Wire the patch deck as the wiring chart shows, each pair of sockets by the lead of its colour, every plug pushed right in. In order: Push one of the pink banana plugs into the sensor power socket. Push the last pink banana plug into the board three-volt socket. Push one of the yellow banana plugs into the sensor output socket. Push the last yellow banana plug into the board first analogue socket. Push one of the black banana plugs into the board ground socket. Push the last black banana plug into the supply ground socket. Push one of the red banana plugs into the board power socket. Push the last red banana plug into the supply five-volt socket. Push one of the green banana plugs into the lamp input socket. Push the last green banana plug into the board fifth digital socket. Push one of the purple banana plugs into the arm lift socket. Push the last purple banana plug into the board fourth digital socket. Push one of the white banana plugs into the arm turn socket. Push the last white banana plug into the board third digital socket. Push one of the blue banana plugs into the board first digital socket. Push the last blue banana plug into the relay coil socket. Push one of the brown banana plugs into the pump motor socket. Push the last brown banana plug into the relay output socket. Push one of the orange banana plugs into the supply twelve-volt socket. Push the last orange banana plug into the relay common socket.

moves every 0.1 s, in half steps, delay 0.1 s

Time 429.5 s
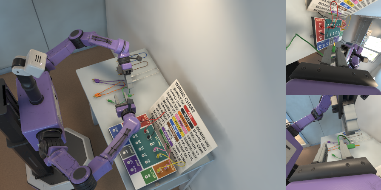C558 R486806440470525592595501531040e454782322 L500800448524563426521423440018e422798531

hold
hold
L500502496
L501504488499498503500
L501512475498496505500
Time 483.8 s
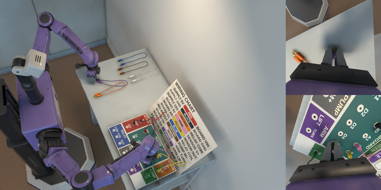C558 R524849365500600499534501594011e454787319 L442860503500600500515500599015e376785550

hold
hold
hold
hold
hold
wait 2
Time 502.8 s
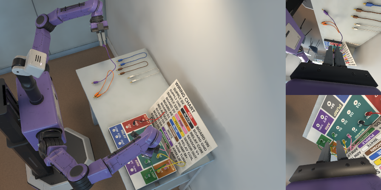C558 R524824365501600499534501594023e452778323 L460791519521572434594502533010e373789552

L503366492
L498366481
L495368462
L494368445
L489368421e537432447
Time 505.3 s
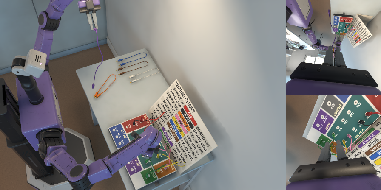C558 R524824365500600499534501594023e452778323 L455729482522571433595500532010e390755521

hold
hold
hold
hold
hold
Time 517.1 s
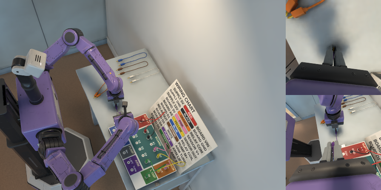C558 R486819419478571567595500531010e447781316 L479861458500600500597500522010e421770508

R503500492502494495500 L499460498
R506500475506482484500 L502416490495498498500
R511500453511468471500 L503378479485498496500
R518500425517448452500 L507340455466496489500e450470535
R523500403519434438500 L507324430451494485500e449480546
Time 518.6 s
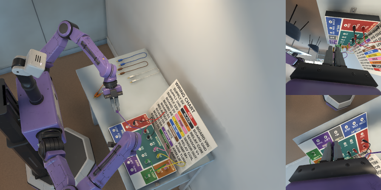C558 R499828369496599511477488597011e443796307 L483815420522571434595500531010e414769519

R506590475
R503574492 L500500491
R499548498 L499500498
R500526500
R500510500
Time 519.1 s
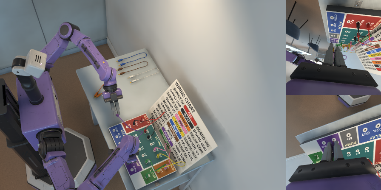C558 R500843364500600500472500596011e442802305 L483815416522571433595500532010e416769516

hold
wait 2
R498500501
R498504501
R499508503
R500512504
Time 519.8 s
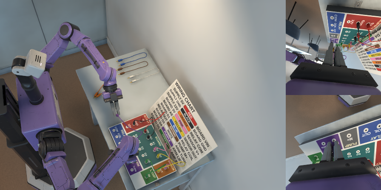C558 R500844364500600500472500596011e442802305 L483816416522571433595500532010e416769516

R500514504
R499516503
R500516500
R500516500
R500516500
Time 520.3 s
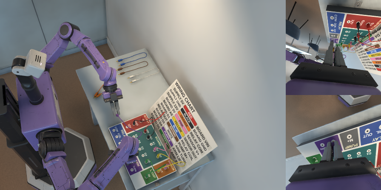C558 R500847364500600500472500596011e442803305 L483816416522571433595500532010e416769516

R500516500
R500518500
R500518500
R500520500
R500524500
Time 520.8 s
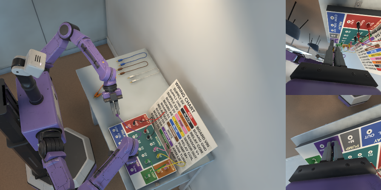C558 R500849364500600500472500596011e442804304 L483815416523571433595500532010e416768516

R500524500
hold
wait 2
R500510500
R500502500500500500500
R500500500
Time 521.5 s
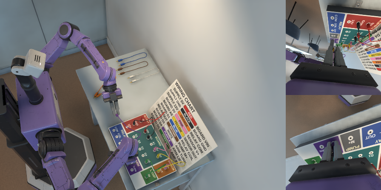C558 R500850364501600500472500596011e442804304 L482815416523571433595500532010e416769516

hold
hold
hold
hold
R500500500500500500515
R500500500500500500512
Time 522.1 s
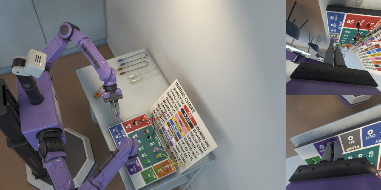C558 R500850364501600500472500596011e442804304 L483815416522571433595500532010e416769516

hold
hold
R500496500
R500484500
R500464500
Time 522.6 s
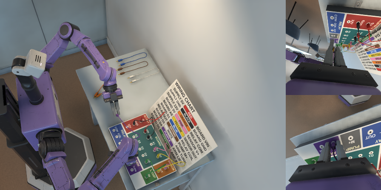C558 R500850364501600500472500596023e442804304 L483816416522571433595500532010e416769516

R500426500
R500392500e508462512
R498364501503506501500
R497354504506514504500
R496348506514532507500e504438522
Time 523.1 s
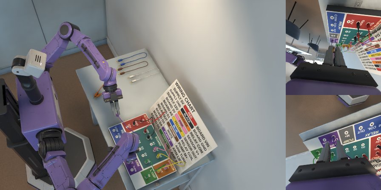C558 R500832364501600501473500596023e442799305 L483815416522571433595500532010e416768516

R495344513523548511500e501434526
R489346529531566519500e500434529
R485352547534576526500e502434532
R474382572535582532500e507450530
R468414592535584537500e513472523
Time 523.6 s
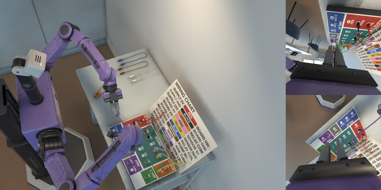C558 R498802369494598518511482598023e443786310 L483815416522571433595500532010e416769516

R463452608535584541500e515494513
R463476615533582546500e512502506
R462488615531580552500e508504503
R462494617531578556500
R462496615528574560500
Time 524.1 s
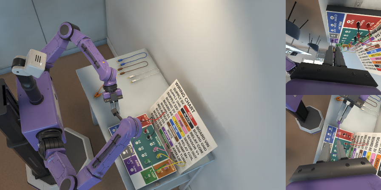C558 R491793390485588545566475571023e445783314 L483816416522571433595500532010e416768516

R463504610526568561500
R470524591522556551500
R476544571518542542500
R486554544513526527500
R493552523
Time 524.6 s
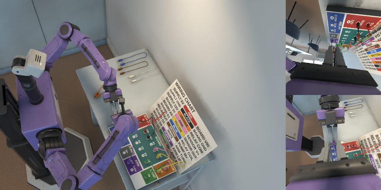C558 R485797409478573565594497535023e445784313 L483816416522571433595500532010e416768516

R498536510
R499520503501502502500
hold
hold
hold
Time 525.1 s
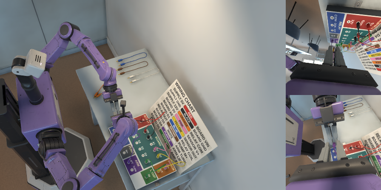C558 R485802411478571567595500531023e445787312 L483816416522571433595500532010e416768516

R501510502
R499520503
R497538508
R494550512
R493548514e507520497
R495536513
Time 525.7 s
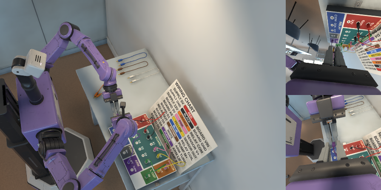C558 R484809412478571567595500531023e446789311 L483816416522571433595500532010e416768516

R496520511
R498508505500500500478
hold
hold
hold
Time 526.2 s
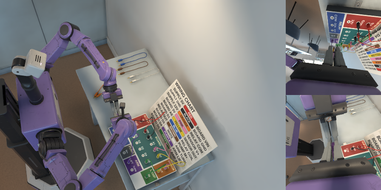C558 R484812413478571567595500532011e446790311 L483816416522571433595500532010e416768516

L500500500500500500515
L500500500500500500508
hold
hold
hold
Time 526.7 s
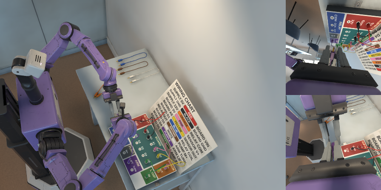C558 R484812413478571567595500532011e446790311 L483816416522571433595500532025e416768516

hold
L498498501
R504494494 L496496511
R509488482500496496500 L493490523
R530482460497490488500 L493486550501496506500
R551484434488482479500 L493482574504488514500
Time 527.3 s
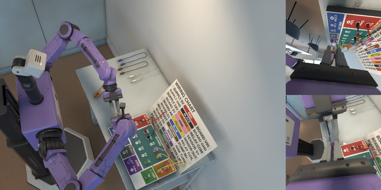C558 R484811412478571567595499532011e446791311 L482815418522571433595500532018e414768518

R582496406473478475500 L505486604509472529500
R604518387456480472500 L516494623513458542500e466484521
R622546374443486474500 L528500639517444554500e472480507
R628574369435492475500 L535506649519434559500e480480494
R620596375436496482500 L540510656521426559500e485476483
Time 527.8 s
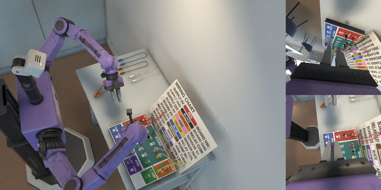C558 R499812395482584551590493544011e448786314 L484813436520578441586515549018e408766522

R603610390441498483500 L541520658525422557500e495480476
R574616418456498487500 L541536658527420552500
R546614447472500491500e521530501 L542554659528418549500
R525600473 L540570660529416544500
R510582489494500496500 L540580660531414538500
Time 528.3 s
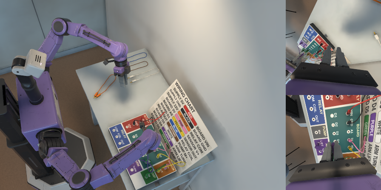C558 R518832375490598518588500547011e453785319 L492818467512592463540530587018e407763519

R503554496 L540584660534412535500
R500530500 L539586658534412530500
L537584648533416524500
R500504500 L534580632530426517500
L525568599525444510500
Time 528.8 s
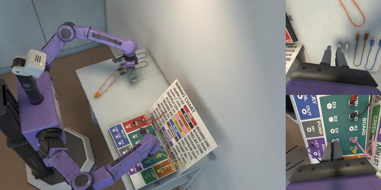C558 R519843374492598515588500547011e454790318 L500834498503599488479513597018e415766512

L516552567518464505500
L507534534510480502500
hold
hold
L501502502
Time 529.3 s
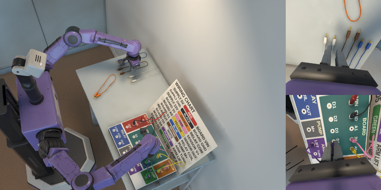C558 R519843374492598515588500547011e454790318 L503844511500600499454501589018e421771510

hold
hold
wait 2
R500504500
R499510503
R499514503
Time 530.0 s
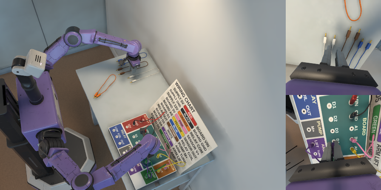C558 R519843374492598515588500547011e454790318 L503844511500600500453500588018e421771510

R499516503
R501514502
R500514500
R500514500
R500516500
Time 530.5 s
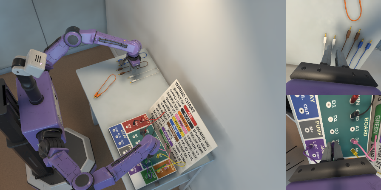C558 R519846374492599515588500547011e455790318 L503844511500600500453500588018e421771510

R498518501
R498520501
R498518501
R500522500
R500524500
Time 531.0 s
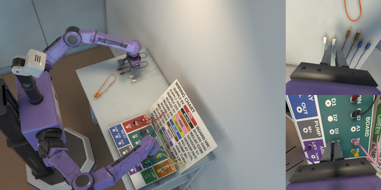C558 R519848374493599515588499547011e455791318 L503844511500600500453501588018e421771510

R500524500
hold
hold
L504502498501500502500
hold
hold
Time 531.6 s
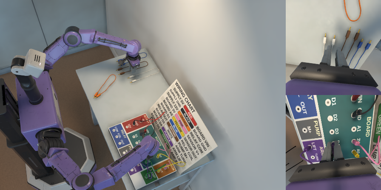C558 R519849374493599515588499547011e455791318 L503844512500600500453501588018e421771510

R500510500
R500502500500500500500
R500500500
hold
hold
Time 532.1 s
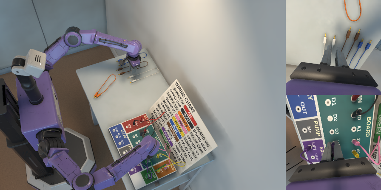C558 R519849374492599515588500547011e455791318 L503844511500600500453500588018e422771509

hold
R500500500500500500515 L489514496e492496511
R500500500500500500512 L481532492500502500500
L472562487
L469582486500504500500
L477582489
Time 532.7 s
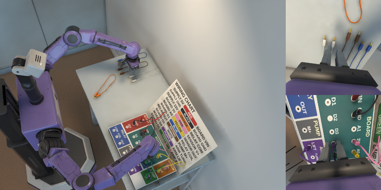C558 R519849374493599515588499547023e455791318 L501848510500600500454500589018e420770511

L486566493
L496538497
L497518499500500500482
L500506500
hold
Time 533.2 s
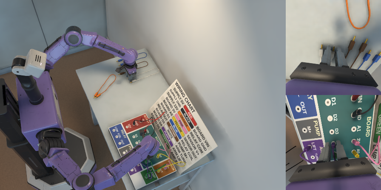C558 R519849374493599515588499547023e455791318 L498860509500600500455500589013e421772512

hold
R500498500 L500498500
R500484500 L500484500
R500464500e498494501 L500462500
R498426501e495482504 L500420500499502498500
R498394501e494468512 L499380498497506499500
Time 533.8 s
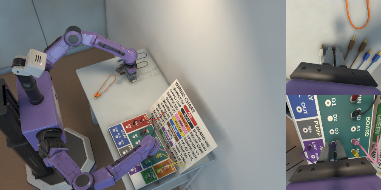C558 R520848374492599515588500547023e455790318 L498859509500600500455500589010e421771511

R498378501e492458517 L503344488491518495500
R498384501e494456520 L507328472486534493500
R500416500 L516330446479556488500
R500448500 L526344419473572484500
R501476502 L535380395469582477500
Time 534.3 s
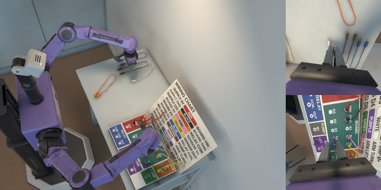C558 R519827374493599515588499547023e453784320 L499831505503600494469507595010e415765512

R500490509503500501500 L537420381468586473500
R500492533508502503500 L540456375469588466500
R501486564516506506500 L540480373469586462500e527534510
R502478607527508511500 L541490372471584456500
R503470642535512514500e536490552 L540496373471582452500
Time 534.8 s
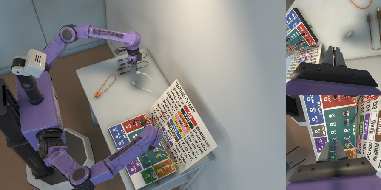C558 R519823378492598518588499547023e454781323 L506814483510595470528527592010e418768511

R502464667543512517500 L541498372473580447500
R501462681547514520500 L540506375475578443500
R503458684550514521500 L541524377476572440500
R502458683548514522500e544504574 L538542383478566440500
R502460669544512519500e540510570 L533552401482554447500
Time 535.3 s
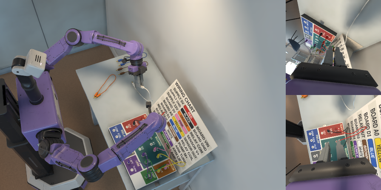C558 R520816409483588544592498538023e462779335 L514814458518582446579521557010e424776512

R501466648539510517500e535514561 L523550423486542456500
R502474607530508512500 L515536451491526471500
R500482571520506510500
R501490535 L502510490
hold
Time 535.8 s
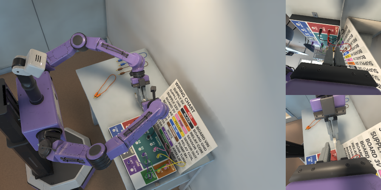C558 R520810436478573565595500532023e468780347 L519822444522571433595501532010e429784512

R500498504
R501500502502500499500
R500500500
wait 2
R498510501
R499522503
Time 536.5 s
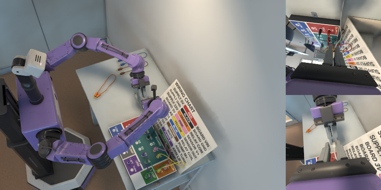C558 R521810438478571567595500531023e469781348 L519823443522571433595500531010e429785512

R496540506
R495552509
R494550512
R494538512
hold
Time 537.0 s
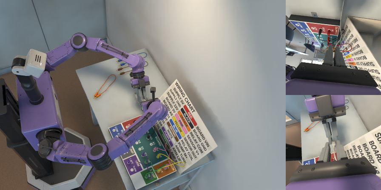C558 R520817439477571567595500531023e469782347 L519823443522571433595500531010e429785512

R498510505500500500478 L500498500
hold
hold
hold
L500498500500500500514
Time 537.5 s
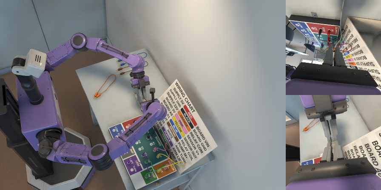C558 R520819440478571567595500531011e470783347 L519823443522571433595500531010e429785512

R498500501 L500498500500500500508
hold
L495496509
L492492521502500499500
L484486545508500503500
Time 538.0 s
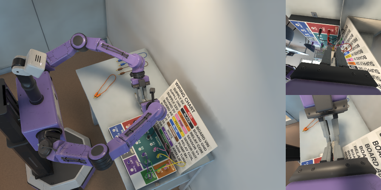C558 R520820441477571567595500532011e470783347 L519823443522571433595500531018e429784512

L477486568518500505500
L471492584537500513500
L467504593558500519500
L466524600576500526500
L465544605586500528500e509470438
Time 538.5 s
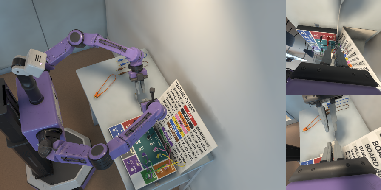C558 R520820441477571567595500532011e470783347 L515821456518581445595500531018e425779514

L467564599583500527500
L471576589574500525500
L480570565553500519500
L487556542535500512500
L493536519
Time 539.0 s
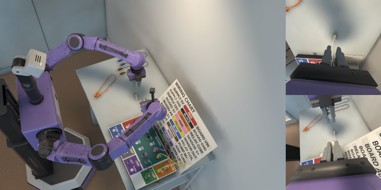C558 R520820441477571567595500531011e470783347 L509832474502600492595500531018e427776504

hold
hold
L498502501
hold
hold
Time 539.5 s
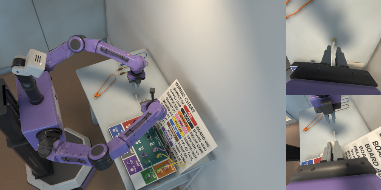C558 R520820441477571567595500531011e470783347 L508837477500600500595500531018e428776502

hold
L501514502500502500500
L504532503500504500500
L504566503500506500500
L504594505500508500500
L504608503
L503606501e519540511
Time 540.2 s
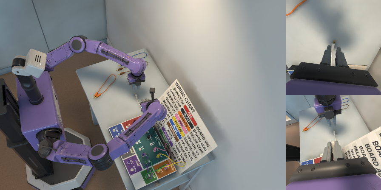C558 R520819441478571567595500531011e470783347 L508845477500600500596500529018e429779503

L500580500e513532509
L500552500
hold
L500508500502500499482
hold
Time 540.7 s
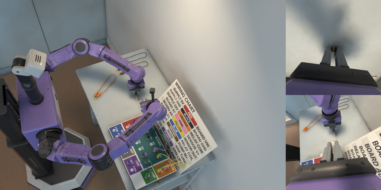C558 R520820441477571567595500531011e470783347 L509860477500600500596500527018e432785505

hold
L500500500500500500500
L500498500
R498500496499498498500 L500484500
R497500488502494495500 L498460496
R493500461506482484500 L495418485492500497500
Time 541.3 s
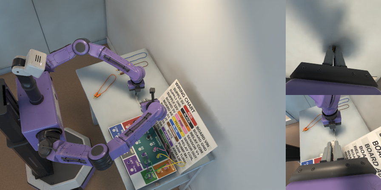C558 R520820441477571567595500532011e470783347 L509860477500600500596500527010e432785505

R485498432510468469500 L490376465484500494500
R478498389517450452500e472534403 L482342429466498489500e457442522
R471498359519434438500e458546383 L473322396451498485500e450442530
R466500335517422428500e447552379 L465332364436496482500e446452545
R465504327507416421500e442548390 L459354347425496478500
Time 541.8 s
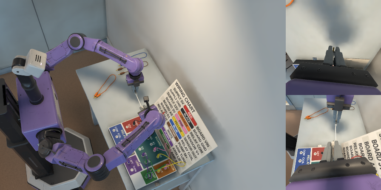C558 R517819426478570567583477551011e466787334 L507837469505599487596499528010e426775507

R466506319491410420500e443536412 L454396338423496477500
R467510317471406421500e441528426 L454434336424496479500
R469510311453404425500e446520442 L453464339437498483500
R470512311442406432500 L453482343452500487500
R473520312433420447500 L452490348470500492500
